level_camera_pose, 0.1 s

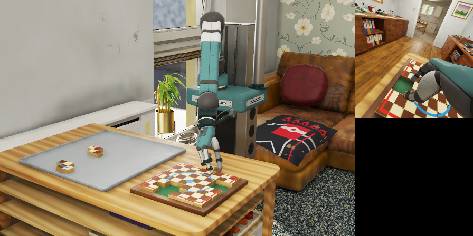R 123 538 1326, 35 90 -25, -59 0 -81, 20, tips 15 22 124, 15 71 125, 7 44 75. Base. Camera 610, 0 27 96, 100 0 0
R531635582535590475441500419020t500500500i500500500m500500500 B500500500

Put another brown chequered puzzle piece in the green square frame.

R530629583535590474441500419043t500485500i500517500
